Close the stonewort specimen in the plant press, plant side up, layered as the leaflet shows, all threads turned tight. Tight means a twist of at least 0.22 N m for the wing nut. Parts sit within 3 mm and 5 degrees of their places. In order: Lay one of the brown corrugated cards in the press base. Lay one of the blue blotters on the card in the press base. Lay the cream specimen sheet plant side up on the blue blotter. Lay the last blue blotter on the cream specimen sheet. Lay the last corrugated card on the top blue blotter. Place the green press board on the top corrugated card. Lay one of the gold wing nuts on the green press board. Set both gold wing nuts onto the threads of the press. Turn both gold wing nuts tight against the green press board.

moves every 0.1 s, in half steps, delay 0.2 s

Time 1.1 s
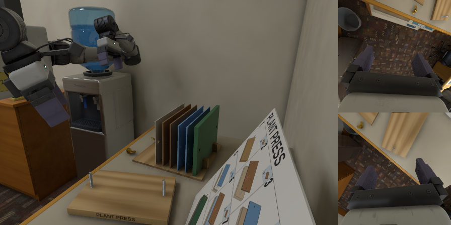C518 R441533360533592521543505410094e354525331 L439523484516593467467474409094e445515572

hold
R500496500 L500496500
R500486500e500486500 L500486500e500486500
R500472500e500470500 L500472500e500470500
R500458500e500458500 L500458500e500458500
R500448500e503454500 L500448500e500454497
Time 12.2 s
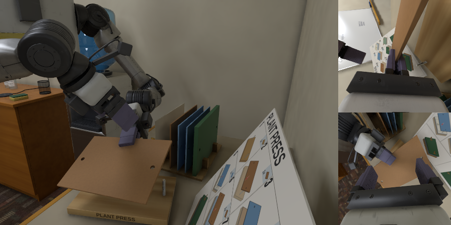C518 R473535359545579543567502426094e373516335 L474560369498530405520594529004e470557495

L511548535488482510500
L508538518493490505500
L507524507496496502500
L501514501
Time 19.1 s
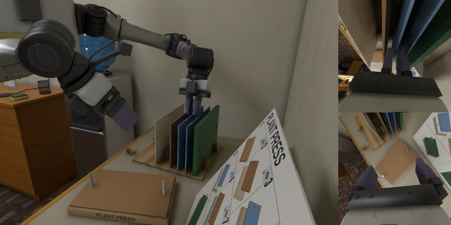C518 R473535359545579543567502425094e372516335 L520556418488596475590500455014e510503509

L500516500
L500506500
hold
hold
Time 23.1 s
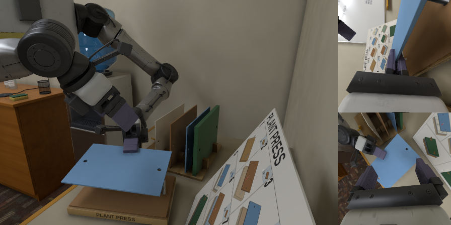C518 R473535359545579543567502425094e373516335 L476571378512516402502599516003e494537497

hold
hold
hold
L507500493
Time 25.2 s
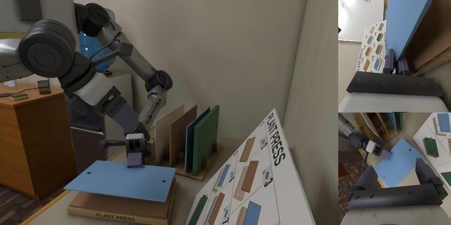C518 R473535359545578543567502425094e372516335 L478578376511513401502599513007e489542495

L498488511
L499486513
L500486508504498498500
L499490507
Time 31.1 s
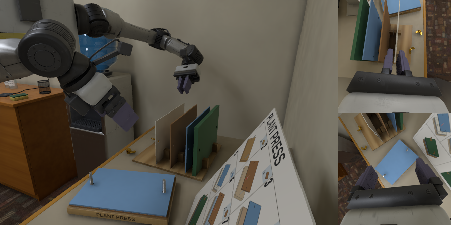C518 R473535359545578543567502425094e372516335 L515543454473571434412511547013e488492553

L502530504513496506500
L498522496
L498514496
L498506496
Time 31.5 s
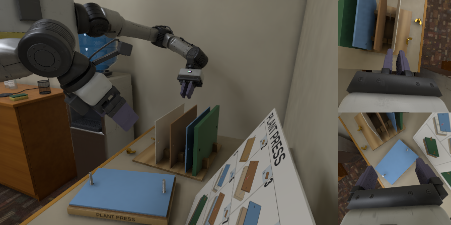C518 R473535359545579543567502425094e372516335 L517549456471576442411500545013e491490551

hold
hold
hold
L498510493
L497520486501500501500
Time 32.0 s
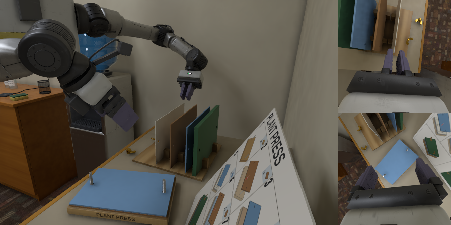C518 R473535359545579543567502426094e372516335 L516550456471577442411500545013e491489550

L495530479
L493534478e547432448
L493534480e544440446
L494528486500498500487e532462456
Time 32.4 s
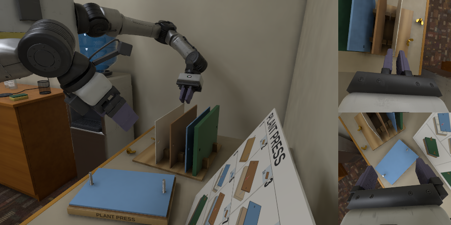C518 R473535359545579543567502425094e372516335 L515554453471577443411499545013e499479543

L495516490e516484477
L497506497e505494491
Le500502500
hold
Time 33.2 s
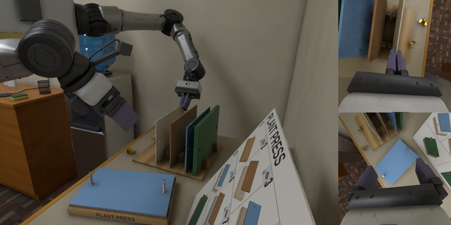C518 R473535359545579543567502425094e372516335 L514559450472577443410500544002e503474537

L499434499499502501500e459562557
L499418499499502499500
L496402499497504494500
L492392500491508489500
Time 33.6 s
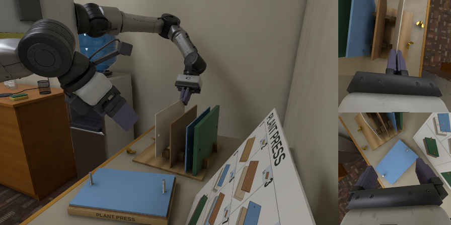C518 R473535359545578543567502426094e373516335 L514549450471577443411499545002e495485547

L486392501485514481500
L482402499480520471500
L481420494477524460500
L485440487477524452500
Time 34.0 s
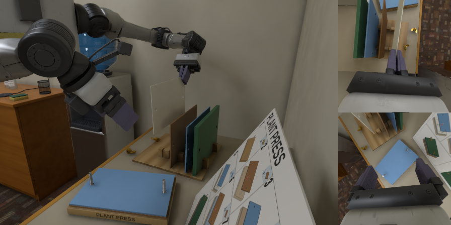C518 R473535359545578543567502426094e373516335 L512527450475575439415512551002e488496552

L489462482476524446500e483524506
L493476478475522445500e483520506
L496486475476522443500
L499492472479520443500
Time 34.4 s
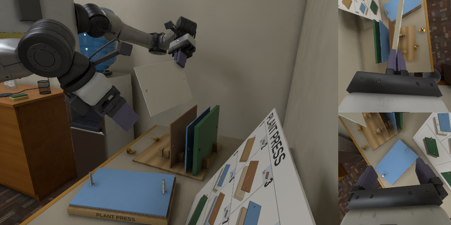C518 R473535359545578543567502426094e373516335 L509516447490571430436549559002e484502554

L500496470480520441500
L500498470483520441500
L499500472483520441500
L496502472485520440500
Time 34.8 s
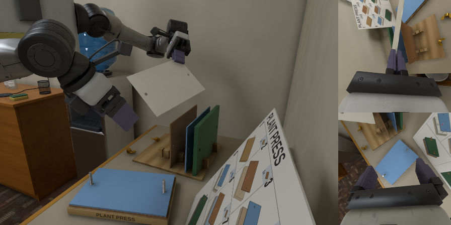C518 R473535359545579543567502425094e373516335 L509514441506560420471578556002e482506554

L493506472486520441500
L489508471489520441500e497508500
L486508474489520441500
L482510475490522440500
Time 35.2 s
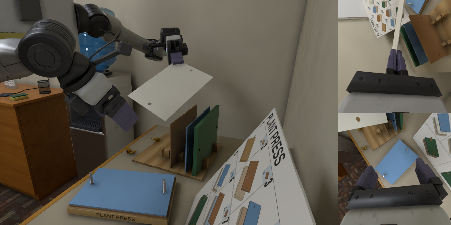C518 R473535359545579543567502425094e373516335 L508515435517546413515586549002e481509554

L478514477492522438500
L473516476493520439500
L469518477493520439500
L465520479494520441500
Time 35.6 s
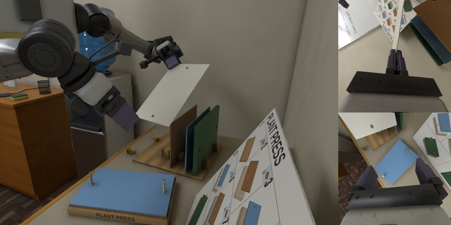C518 R473535359545579543567502426094e373516335 L504518430521531407558572537002e479513553

L461524481496518439500
L457528479497518438500
L452532478497518438500
L451534480499518439500
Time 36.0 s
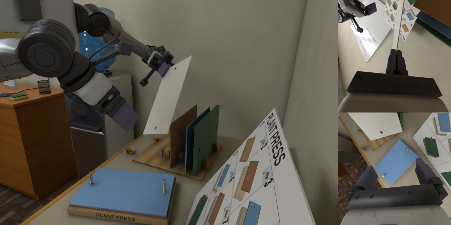C518 R473535359545579543567502426094e373516335 L496522426519518404588541525002e476520551

L448536480500516438500
L447540478501514436500
L444544476501512436500
L442546474503512438500
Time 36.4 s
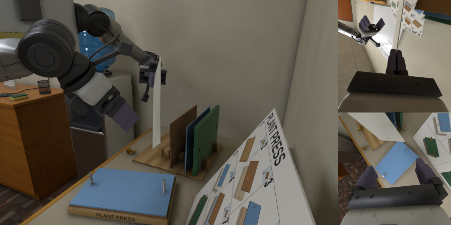C518 R473535359545579543567502426094e373516335 L486530422513510401599497513002e472528548

L441546470503510438500
L440546467504506436500
L442546463504502436500
L441546457507500436500
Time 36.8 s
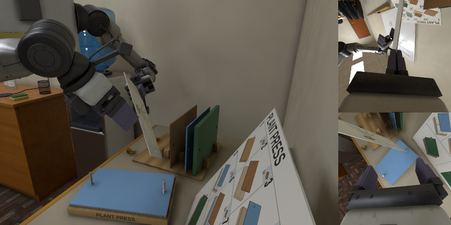C518 R473535359545579543567502426094e373516335 L473539416509506401588453506002e466539542

L444544452508496437500
L448542447510490439500
L452540440513484441500
L455536434517480443500e444562422
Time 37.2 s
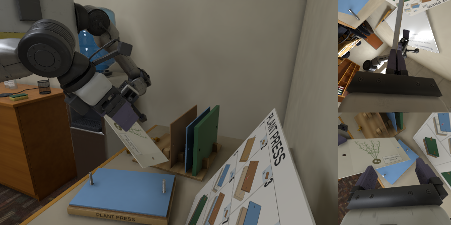C518 R473535359545579543567502426094e373516335 L461549407514506401558419503002e456552532

L464536429519474447500e434560412
L474540430519468455500e417554410
L480548439518468465500e409544419
L487552452516472474500e415530433
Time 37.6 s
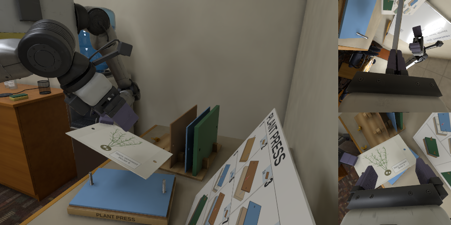C518 R473535359545579543567502426094e373516335 L453557393532508406521402499002e441564515

L494552471511480485500
L499546486505488494500
L503532497
L503518500
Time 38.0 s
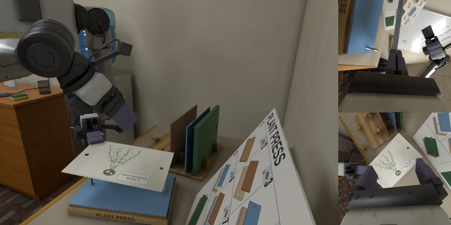C518 R473535359545579543567502426094e373516335 L450568384550510414506401492002e427569504

L501506501500500500500
L500502500
hold
hold
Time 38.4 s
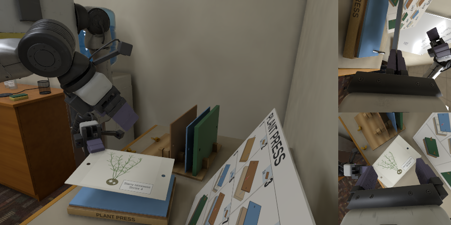C518 R473535359545578543567502426094e373516335 L451571384551511415506401491002e426569504

L503500500501500499500
L503502500504500498500
L501504501
L500506500
L500512500
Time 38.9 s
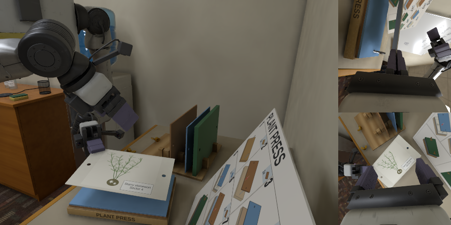C518 R473535359545579543567502425094e373516335 L451571384551512415505401489002e427569504

L500516500
L500518500
L500518500
L500518500
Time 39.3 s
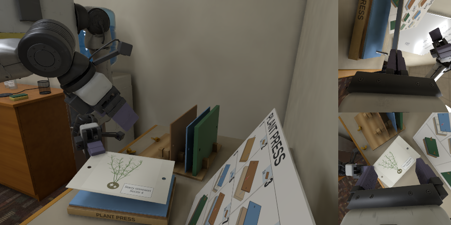C518 R473535359545579543567502425094e373516335 L451574384551512415505401489002e426569504

L500518500
L500520500
L500520500
L500512500
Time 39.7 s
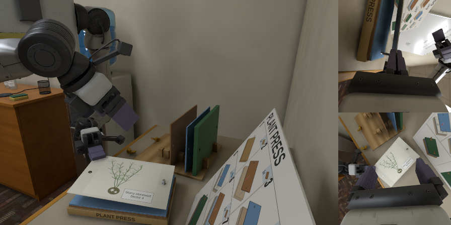C518 R473535359545579543567502425094e373516335 L451578384551512415505401489002e424569504

hold
L500500500
hold
L500500500501500499529
hold
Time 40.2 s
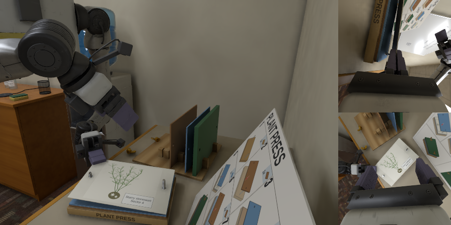C518 R473535359545579543567502426094e373516335 L451580384551512415505401489002e424569504

hold
hold
hold
hold
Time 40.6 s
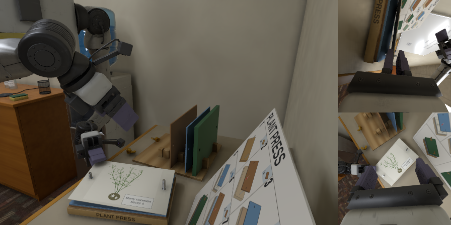C518 R473535359545579543567502426094e373516335 L451580384551512415505401488021e424569504

hold
hold
L499500501
L492498512
L486496525
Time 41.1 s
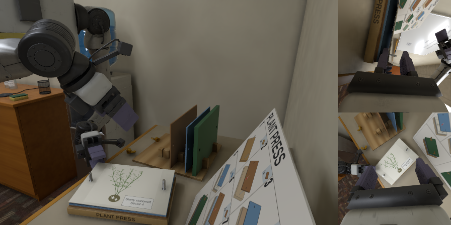C518 R473535359545579543567502425094e373516335 L451580384551512415505401488031e424569504

L483492539499500501500
L487484547499500504483
L508470545501498511500
L534458537502496521500
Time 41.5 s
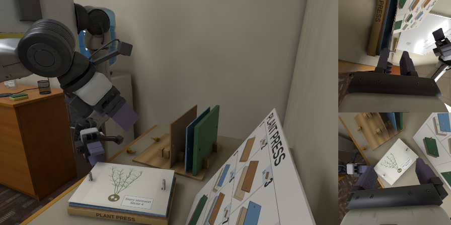C518 R473535359545579543567502426094e373516335 L448578391551512415506401489031e422567511

L565448524504496531500e589488519
L588442513506496535500e626484504
L601438505510498539500e644476491
L601436502515498540500
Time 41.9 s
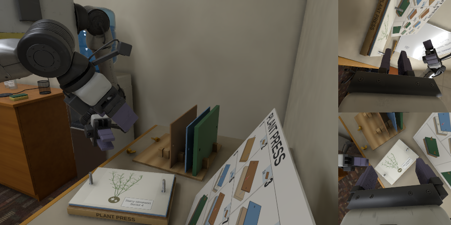C518 R473535359545578543567502425094e372516335 L459568397550525417525404487014e438565516

L596434504519498542500
L597434507523496540500
L598434514529494540500
L599440520534492539500
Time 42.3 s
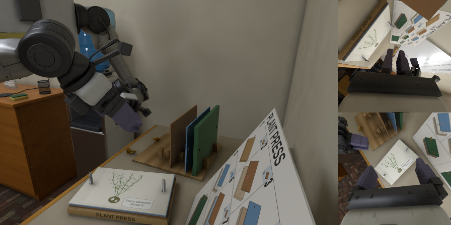C518 R473535359545578543567502425094e372516335 L480554398542548423552418476014e467556511

L599448528540490539500
L599456534541488541500
L598466541543488542500
L593478544542490543500
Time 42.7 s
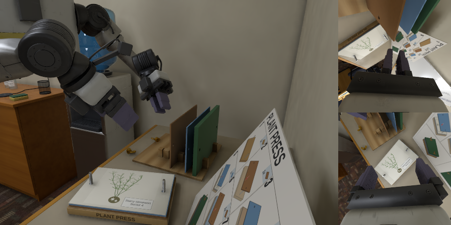C518 R473535359545578543567502425094e372516335 L502543403529576442573444462014e488542503

L584494544539494546500
L573508542533496547500
L555522534525498541500
L538534524517500532500e512484492
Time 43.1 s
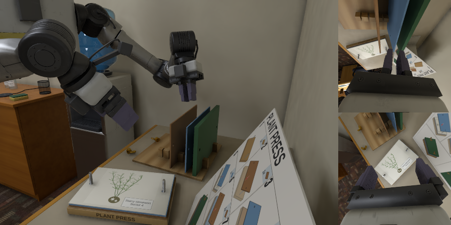C518 R473535359545578543567502425094e372516335 L520541412503594467588482456014e499531498

L520538513509500519500e510484504
L510536507505500510500e505492510
L504524504
L500514500
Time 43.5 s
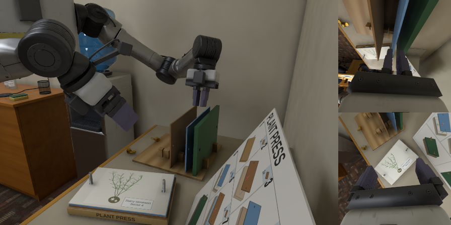C518 R473535359545578543567502425094e372516335 L525548415488596475589500455014e501528498

L499506499
hold
hold
hold
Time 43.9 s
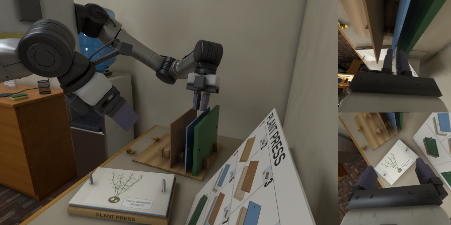C518 R473535359545578543567502425094e373516335 L525550415487596475589500455014e500528499

L500512500
L499526501500500497500
L499538501
L499542501
L500540500
